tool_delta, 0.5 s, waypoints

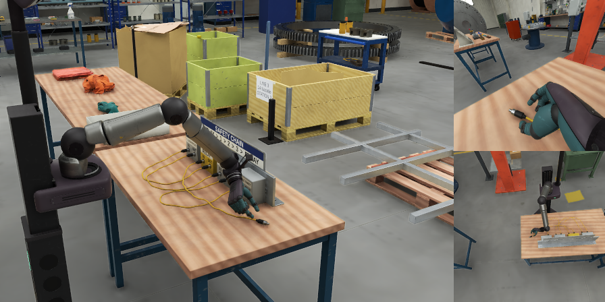R 98 873 1591, 63 73 -27, -42 3 -91, 23, tips 15 20 125, 15 73 126, 7 43 74, -10 40 66, -21 39 59. Base. Camera 915, 0 37 93, 100 0 0

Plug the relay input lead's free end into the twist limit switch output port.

R499503538500500500486t500509500i501487500m500500500r500500499l500500500
